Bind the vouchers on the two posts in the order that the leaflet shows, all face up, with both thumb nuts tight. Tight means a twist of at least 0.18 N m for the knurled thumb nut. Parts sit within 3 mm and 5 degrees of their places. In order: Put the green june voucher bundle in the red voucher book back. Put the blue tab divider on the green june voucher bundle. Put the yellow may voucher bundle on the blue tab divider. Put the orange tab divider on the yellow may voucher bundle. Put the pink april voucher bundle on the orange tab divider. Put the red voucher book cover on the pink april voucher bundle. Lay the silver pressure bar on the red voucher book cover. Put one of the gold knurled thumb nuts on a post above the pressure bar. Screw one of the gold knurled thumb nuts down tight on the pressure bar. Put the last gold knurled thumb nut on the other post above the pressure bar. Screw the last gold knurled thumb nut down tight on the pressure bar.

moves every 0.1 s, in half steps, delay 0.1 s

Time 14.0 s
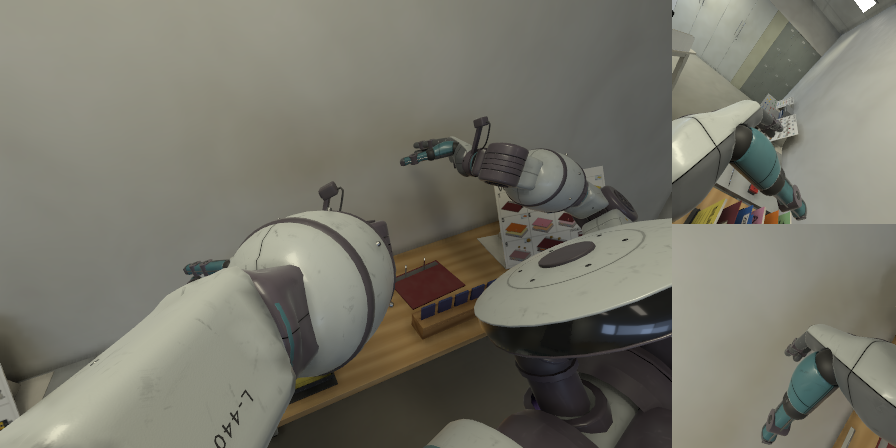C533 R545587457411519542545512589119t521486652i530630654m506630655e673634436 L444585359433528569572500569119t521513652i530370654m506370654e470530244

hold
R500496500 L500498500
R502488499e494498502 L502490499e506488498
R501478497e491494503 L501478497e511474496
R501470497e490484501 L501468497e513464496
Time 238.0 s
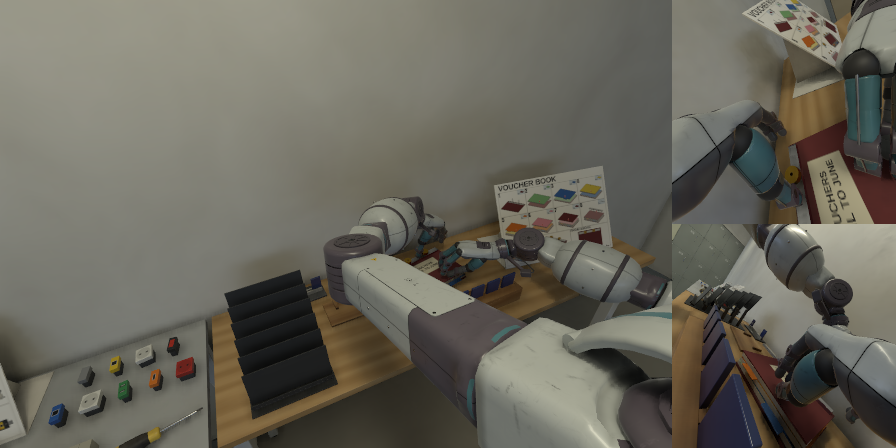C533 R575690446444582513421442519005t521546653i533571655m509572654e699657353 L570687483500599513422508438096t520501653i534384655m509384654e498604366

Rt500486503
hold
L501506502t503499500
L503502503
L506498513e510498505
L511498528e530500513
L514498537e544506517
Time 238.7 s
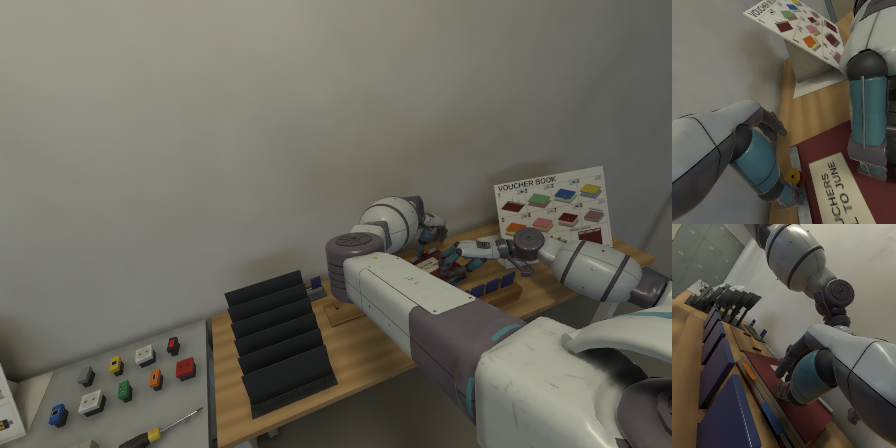C533 R575690446444582513420442519006t521545653i533571655m509572654e699657353 L571687485500599513422508438097t523502653i534384655m509384654e501604367

L521504531t500498501e544508517
L528502522e537504515
L533502512t501494501e529502511
L534504501500500500500t504492501e517498507
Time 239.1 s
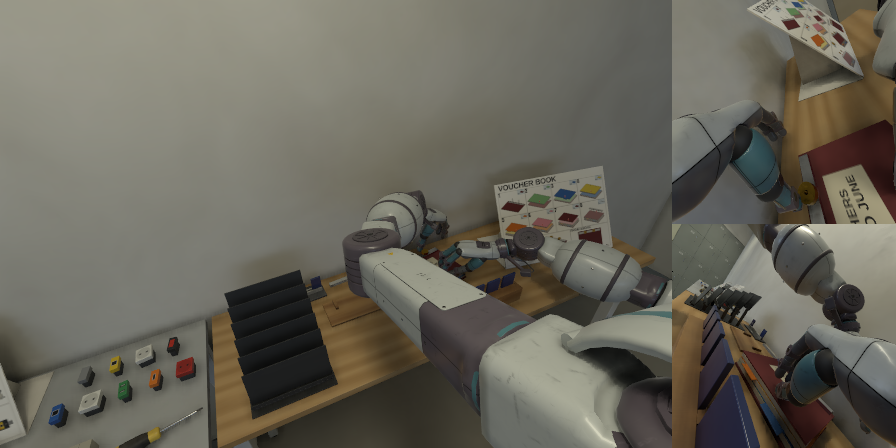C533 R575690447444582513420442519006t522545653i533571655m509572654e699657353 L575686490500599513422509438100t518504652i534384655m509384654e507605370

Rt499486503 L532504489t506493501
L523504480t507497501
L510502473t506501501
L498502473t500503500
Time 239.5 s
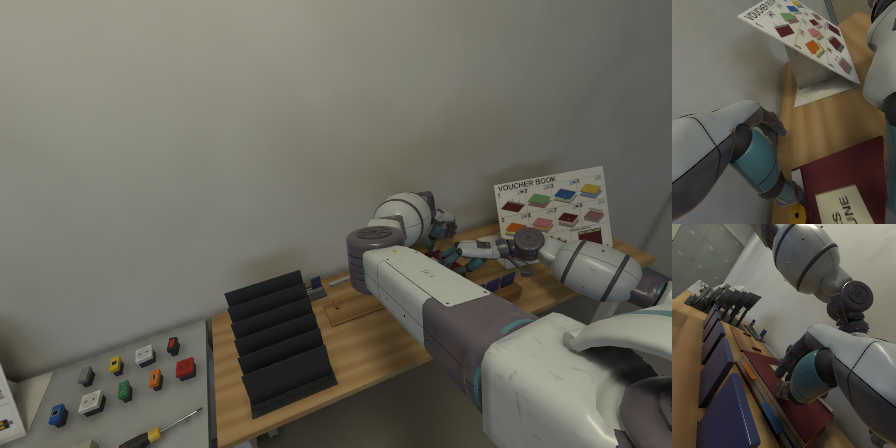C533 R575690447444582513421442519005t522546653i533571655m509572654e699657353 L581687487500599513422508438091t523496654i534384655m509384654e507604370

Rt498485502 L488502477t499504499
L479504482t498507499
L469504489t497509499
L465504501t496509499
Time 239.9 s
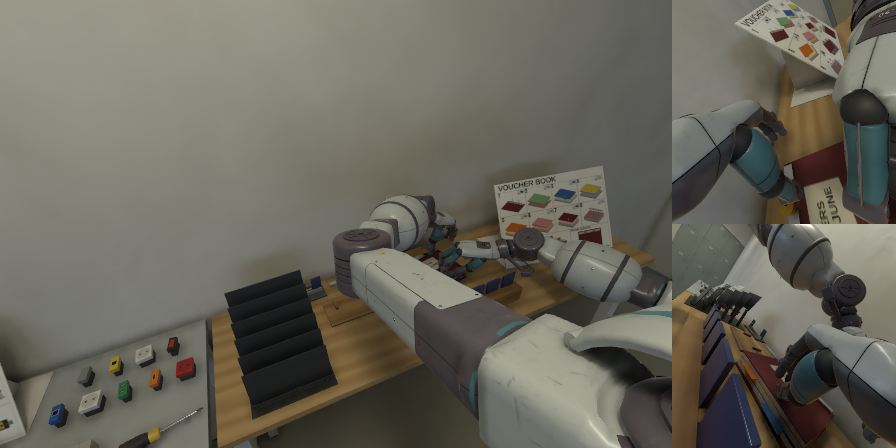C533 R575690446444582513421442519005t521546653i533571655m509572654e699657353 L578686482501599513422509438091t526496654i534384655m509384654e501603367

L466504513t493509498
L474504523t492506498e509502503
L487502530t491501499
L501502534t493497500
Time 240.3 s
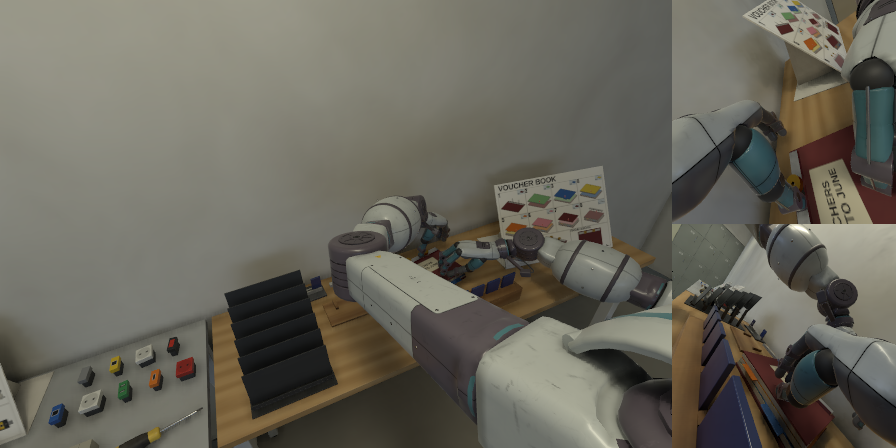C533 R575690446444582513420442519007t521544653i533571655m509572654e699657353 L572687486500599513422509438102t520507652i534384655m509384654e501604367

L514504529t496496501
Rt499487503 L522504522t499495501
Rt499487503 L530502513t502495501
L528502503t504495501
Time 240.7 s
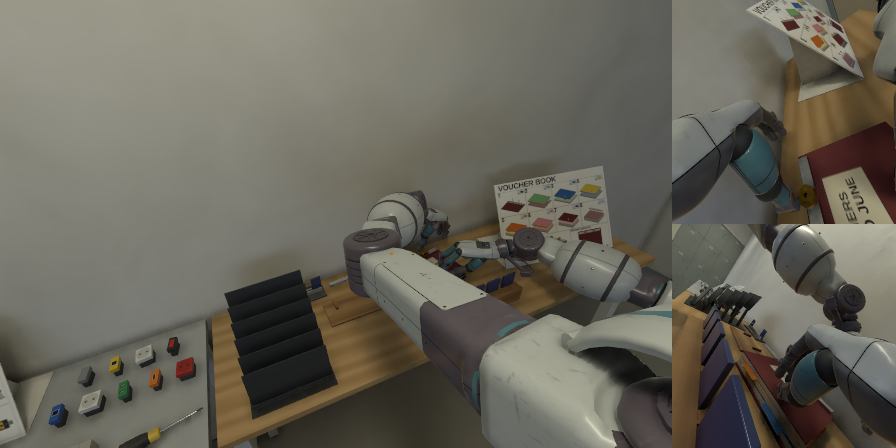C533 R575690446444582513420442519006t521545653i533571655m509572654e699657353 L576686490501599513422509438099t515503652i534384655m509384654e509605370

L528504491t506495501
L519504481t507498501
L510504473t508500501e473488494
Rt499486503 L499502471t507503500
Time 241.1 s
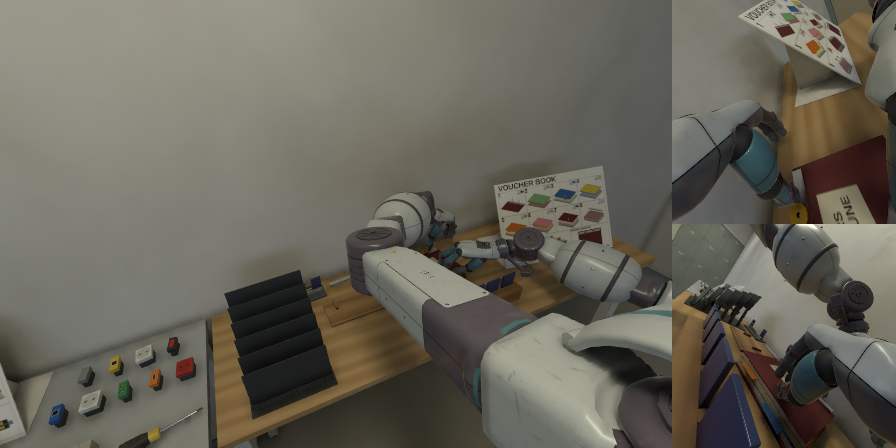C533 R575690447444582513421442519005t522546653i533571655m509572654e699657353 L581687487500599513422508438091t520496654i534384655m509384654e507604370

L487502475t504504500
L477504480t502506499
L469504489t500508499
L466504501t497508499
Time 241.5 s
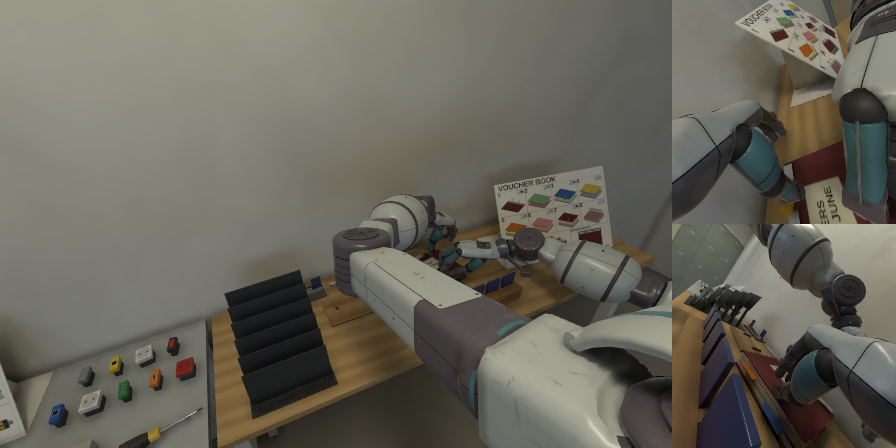C533 R575690446444582513421442519006t521546653i533571655m509572654e699657353 L579686482500599513422509438092t527496654i534384655m509384654e502602368

L468504513t495507499
L474504523t492505499
L485502530t490501499
L499502534t490497500
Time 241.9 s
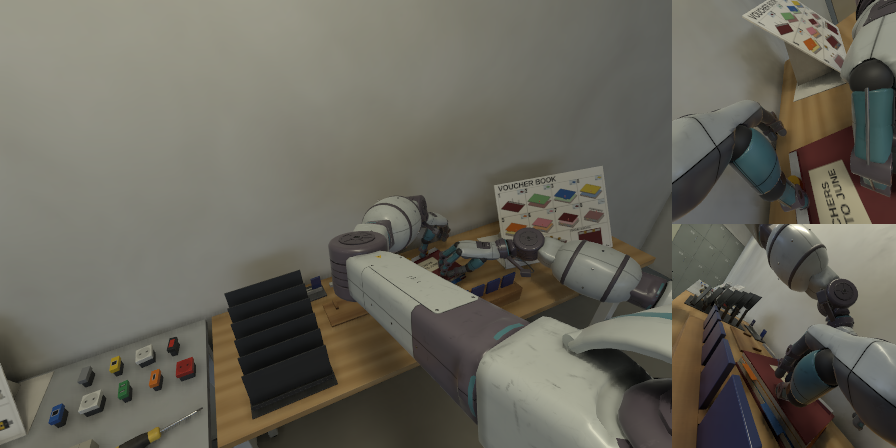C533 R575690446444582513420442519006t521545653i533571655m509572654e699657353 L573687485500599513422509438103t525507652i534384655m509384654e501604367

L513502532t493494500
L523502524t496493501
L530502513t500493501e527496512
L530504501t502495501e515492508
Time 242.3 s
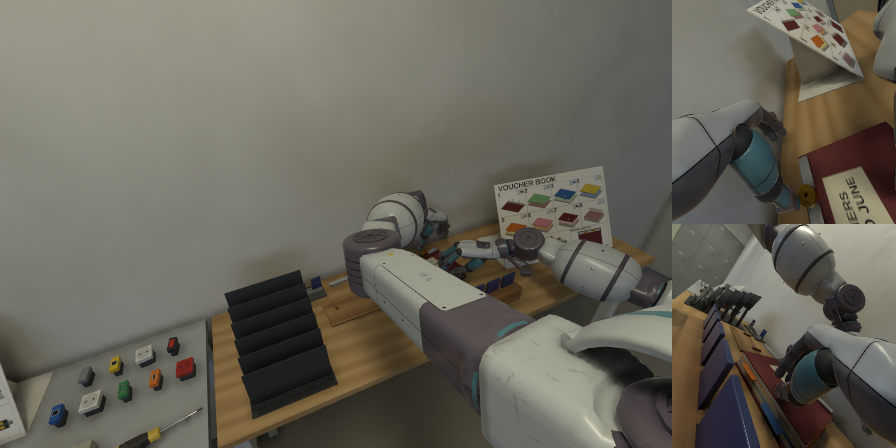C533 R575690447444582513420442519006t522545653i533571655m509572654e699657353 L576687490501599513422508438098t515502652i534384655m509384654e509605370

L528502491t505496501e501494502
L520502483t506498501e487494498
L510504473t507500501e475492494
L498502473t506503500
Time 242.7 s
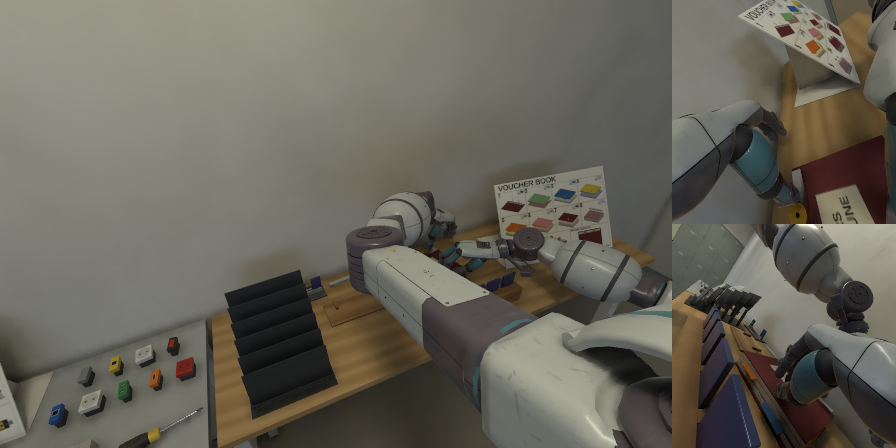C533 R575690447444582513421442519005t522546653i533571655m509572654e699657353 L581687486500599513422508438091t520496654i534384655m509384654e507603370

L486500477t504504500
L477504480t503507499
L469504489t501509499
L466504501t498509499
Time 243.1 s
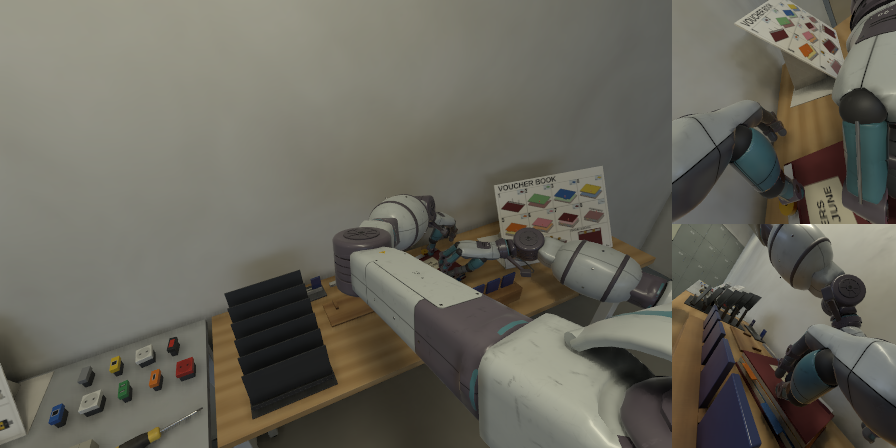C533 R575690446444582513421442519005t521546653i533571655m509572654e699657353 L578686482500599513422509438092t527496654i534384655m509384654e501602368

L468504513t495508499
L474504523t492506499
L485502530t490502499
Rt499486502 L499502534t491497500
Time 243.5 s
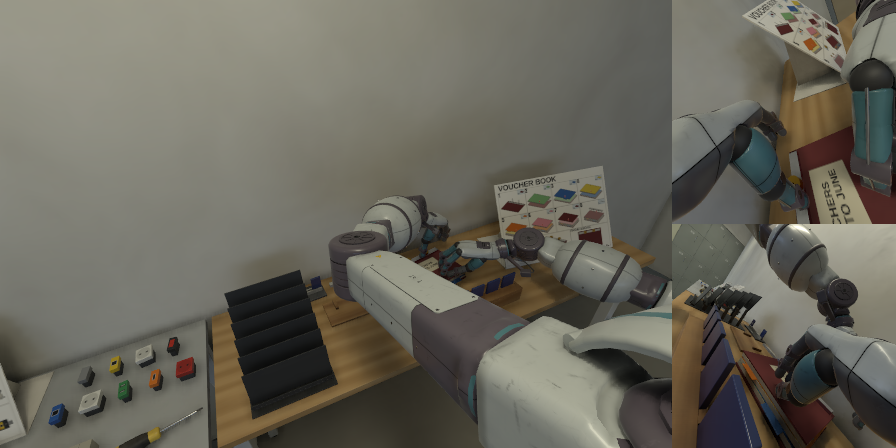C533 R575690446444582513420442519006t521545653i533571655m509572654e699657353 L572687485500599513422509438104t524508652i534384655m509384654e501604367

L513502532t493494500
Rt499486502 L523502524t496493501
L530502513t500493501e528496514
Rt499486503 L525504506t502494501e518494509
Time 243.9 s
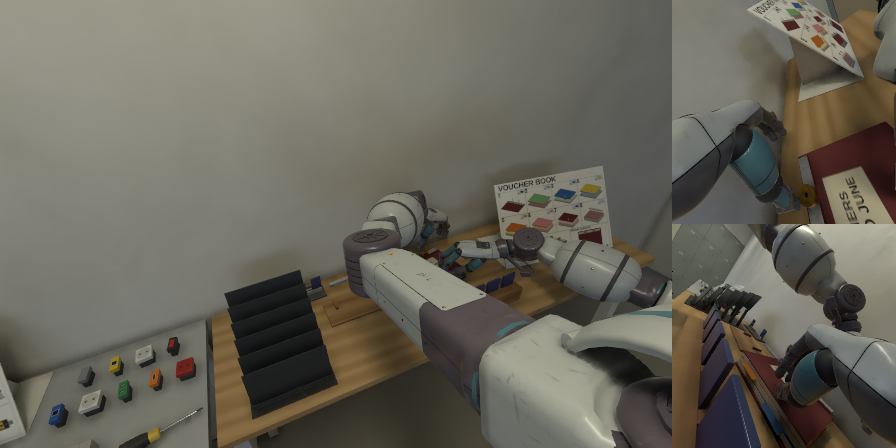C533 R575690447444582513420442519006t521545652i533571655m509572654e699657353 L576687490500599513422508438098t515503652i534384655m509384654e509605370

Lt505495501
L503502501t505497501
Lt505499501
Rt499486503 Lt505500500
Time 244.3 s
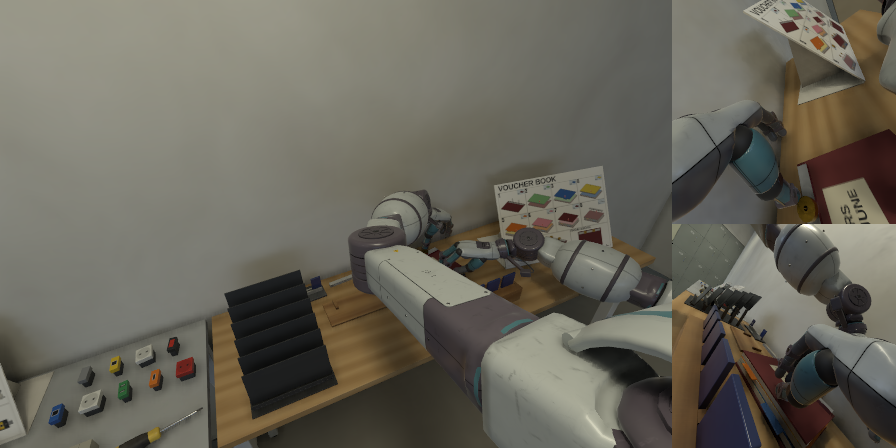C533 R575690446444582513420442519006t521545653i533571655m509572654e699657353 L578687490500599513422509438093t519497653i534384655m509384654e510604371

L504504499t504502500
Rt499487503 L513504489t504502500
L516502480t505504500
L512502473
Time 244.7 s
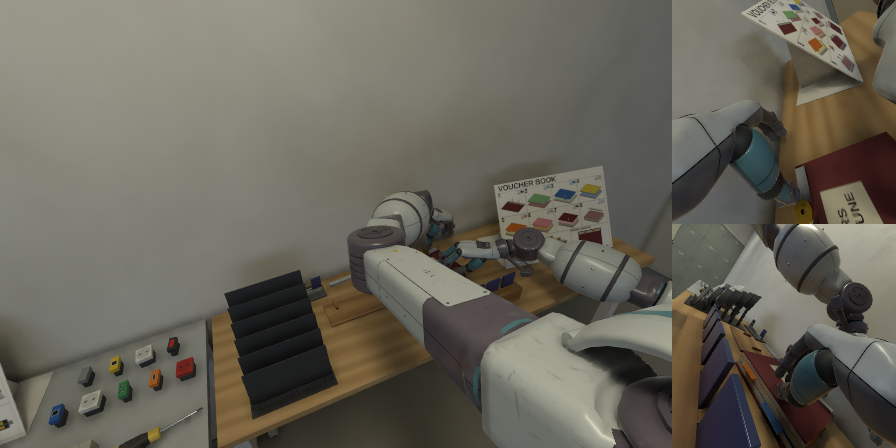C533 R575690447444582513421442519005t522546653i533571655m509572654e699657353 L581687488500599513422508439091t521496654i534384655m509384654e508604371

L499502473t504506500
L487502475t502507499
L477502482
L472502490t498506499
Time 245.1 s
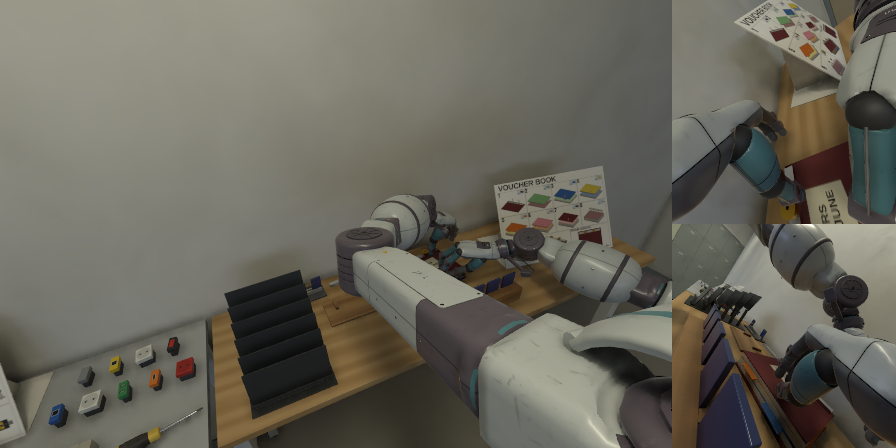C533 R575690446444582513421442519006t521546653i533571655m509572654e699657353 L579687483500599513422509438094t527499654i534384655m509384654e502603368

L467502502t496506499e483498493
L471502514t494505499e497500499
L476502523t492503499e509506503
L487502530t491499500e523510507
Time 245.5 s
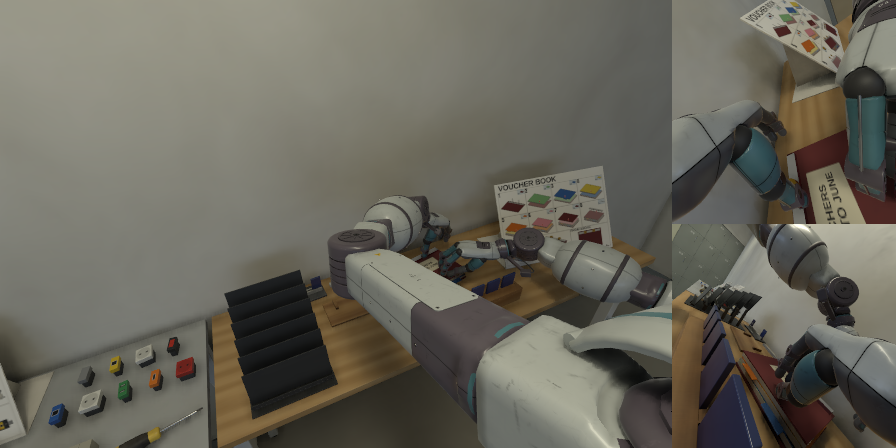C533 R575690446444582513420442519006t521545653i533571655m509572654e699657353 L573687484500599513422509438103t526507652i534384655m509384654e500603367

L498504532t492496500e533508512
L513502532t494494501
L523502524t498492501
L530502513t501493501
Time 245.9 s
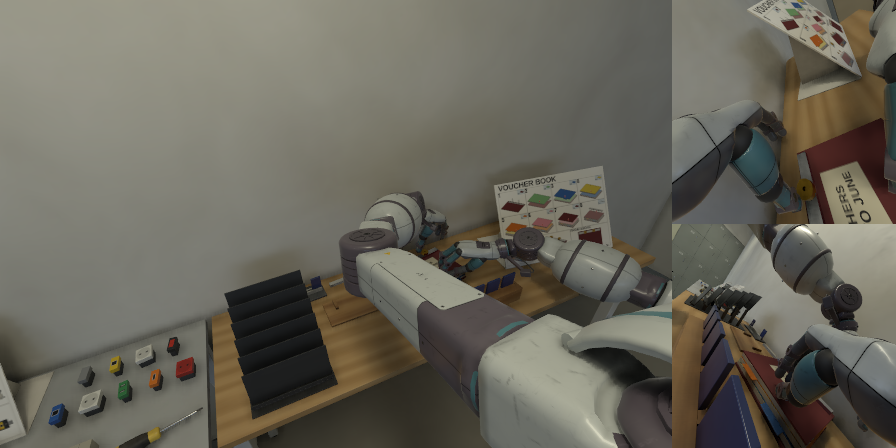C533 R575690446444582513420442519006t521545653i533571655m509572654e699657353 L575687490501599513422508438100t515504652i534384655m509384654e508604370

L530502503t504493501
L529502492t505496501
L522502482t506498501
L513502475t507501501
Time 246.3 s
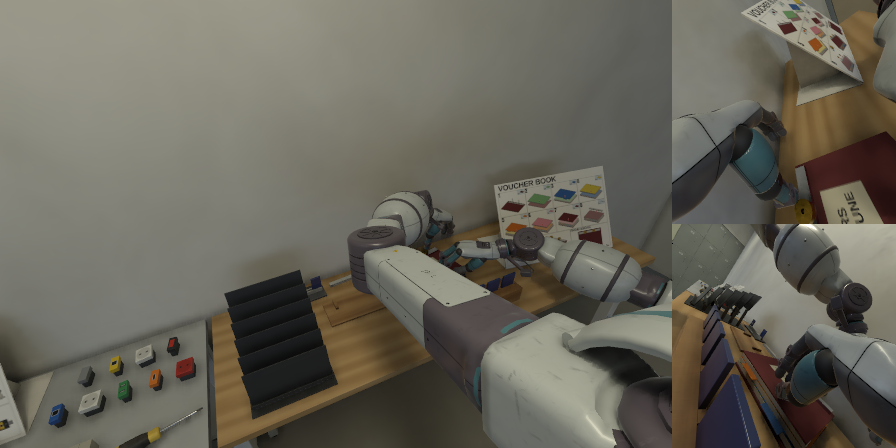C533 R575690447444582513421442519006t521546653i533571655m509572654e699657353 L581687488500599513422508438092t518496653i534384655m509384654e509604371

L499502473t505503500
Rt499486503 L487500475t503504500
L477502480t502506499e467490490
L472504490t500509499
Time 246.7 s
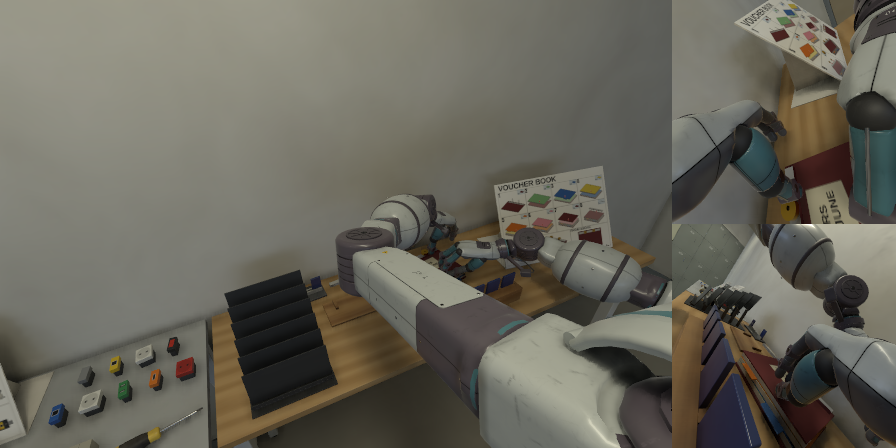C533 R575690446444582513421442519005t521546653i533571655m509572654e699657353 L579687482500599513422509438090t526495654i534384655m509384654e502602368

L467502502t497509499
L468504513t494509499
L474504523t491507498
L485504530t490502499
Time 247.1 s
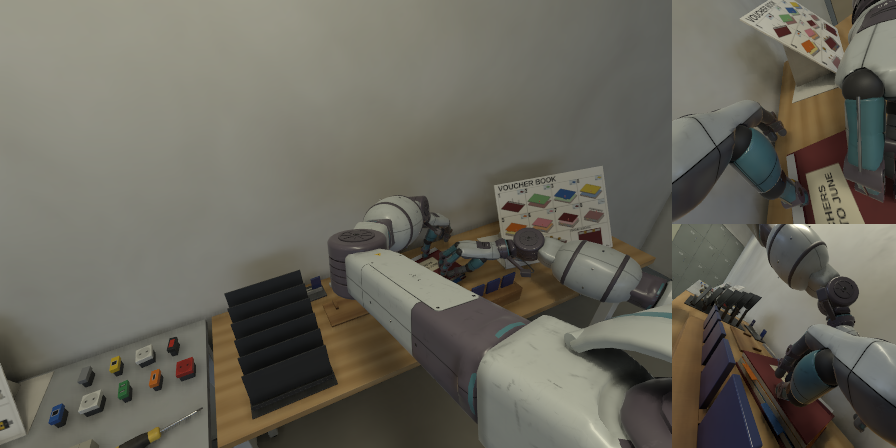C533 R575690446444582513421442519006t521545653i533571655m509572654e699657353 L573687484500599513422509438102t527507653i534384655m509384654e500603367

L499502534t491497499
L513502532t494495500
L523502524t497494501
L530504513t500495501
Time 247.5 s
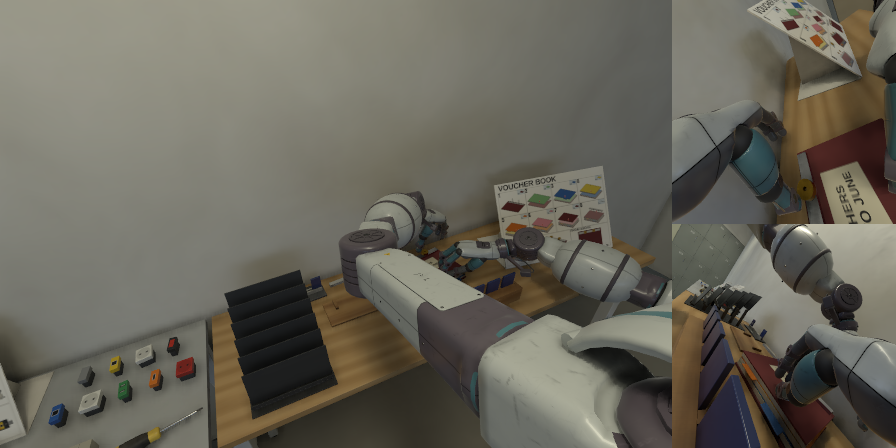C533 R575690447444582513420442519006t521545653i533571655m509572654e699657353 L575687490501599513422508438100t516504652i534384655m509384654e507605370

L530502503t503495501
Rt499486503 L528502491t504496501e501490504
L522502482t507497501e487488500
L513502475t509500501e475490494
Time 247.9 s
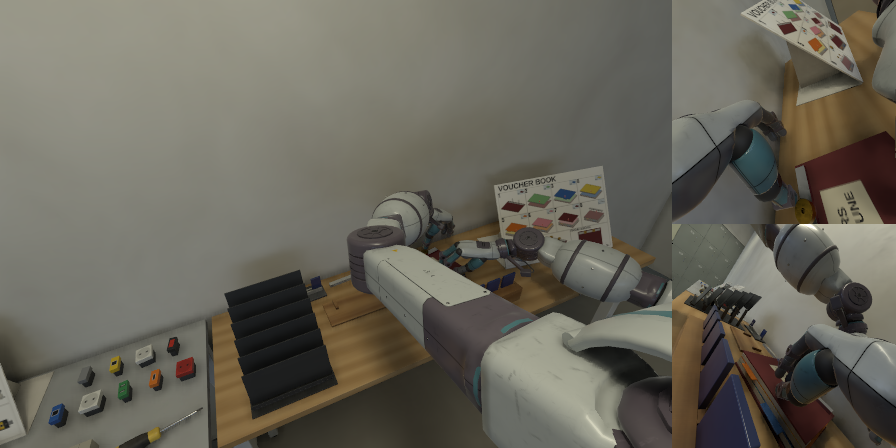C533 R575690447444582513420442519006t522546653i533571655m509572654e699657353 L580686488500599513421508439092t514496653i534384655m509384654e509603371

L501504472t510503501e467492490
L487502475t507505500e465492489
Rt499485503 L477502480t504506500e466496486
Rt499484502 L469502489t501508499e473498488
